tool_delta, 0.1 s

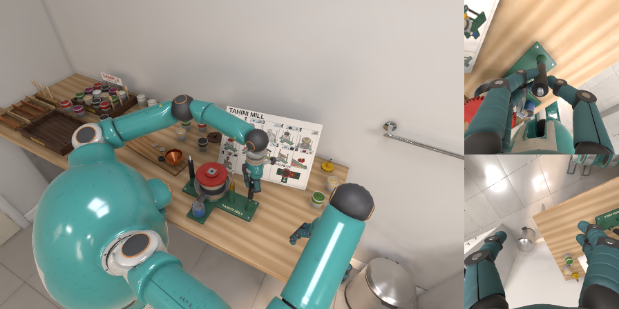R 227 618 263, 1 100 0, -66 0 75, 115, tips 0 -67 146, 12 65 147, -12 66 147. L 95 759 584, 2 100 1, 31 1 -95, 10, tips 0 15 145, 12 -13 146, -12 -13 146. Base. Camera 926, 2 71 70, 100 -3 0

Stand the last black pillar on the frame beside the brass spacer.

R500500500500500500499t500500500i500500500m500500500 L500500517500500500490t500486494i500513495m500509497
